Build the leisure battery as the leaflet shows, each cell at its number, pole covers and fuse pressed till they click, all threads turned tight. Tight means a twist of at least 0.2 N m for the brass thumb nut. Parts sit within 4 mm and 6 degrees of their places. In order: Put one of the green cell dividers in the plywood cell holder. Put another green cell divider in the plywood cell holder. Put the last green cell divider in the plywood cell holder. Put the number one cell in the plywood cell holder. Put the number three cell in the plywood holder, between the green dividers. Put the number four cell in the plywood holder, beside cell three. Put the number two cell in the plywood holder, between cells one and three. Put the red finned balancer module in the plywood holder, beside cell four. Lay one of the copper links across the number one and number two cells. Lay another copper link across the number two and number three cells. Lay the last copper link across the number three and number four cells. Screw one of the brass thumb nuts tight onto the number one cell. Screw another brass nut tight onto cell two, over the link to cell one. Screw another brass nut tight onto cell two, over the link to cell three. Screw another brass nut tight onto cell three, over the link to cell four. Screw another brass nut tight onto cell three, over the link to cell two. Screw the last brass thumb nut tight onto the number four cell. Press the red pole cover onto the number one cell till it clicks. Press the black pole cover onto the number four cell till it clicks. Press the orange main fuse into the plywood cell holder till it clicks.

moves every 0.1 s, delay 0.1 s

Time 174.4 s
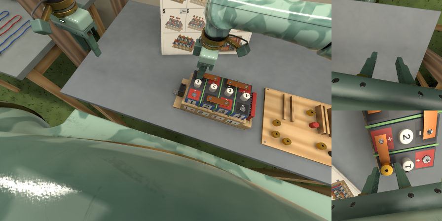C567 R534599331500600500481500402034e591537288 L438584340500600500410500544043e379533300 E519568

R500500500500444500500
R500500499500443500500
R500500499500443500500
R500500500501443500500
R500500500501445500500
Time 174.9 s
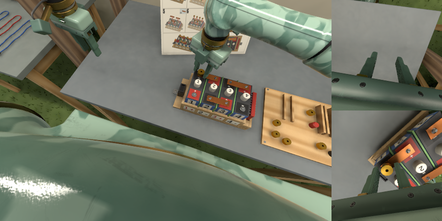C567 R534599331500600500575500434034e591545287 L438584340500600500410500544043e379533300 E519568

R500499499500455500500
R500499499500468500466
R500500500500482500500
hold
hold
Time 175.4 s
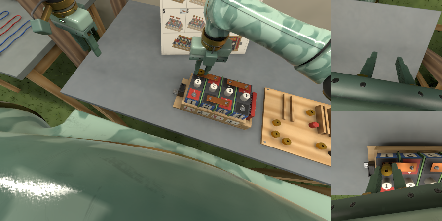C567 R534599331500600500600500490023e590550286 L438584340500600500410500544043e378533300 E519568

R499500500500503500500
R500500500500517500500
R500500500500532500500
R499500500500545500500
R499500500500552500500
